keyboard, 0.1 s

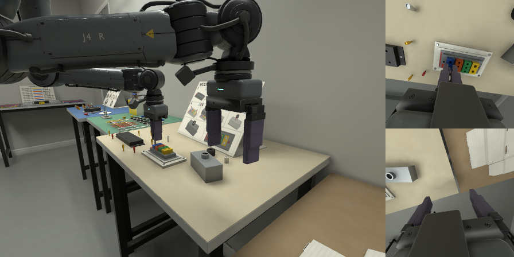R 69 126 346, 0 100 0, 50 0 -87, 94. L -139 207 695, 0 100 0, 62 0 -79, 9. Base. Camera 280, 0 25 97, 100 2 0

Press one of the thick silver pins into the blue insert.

L> d1 f1 s1 x8
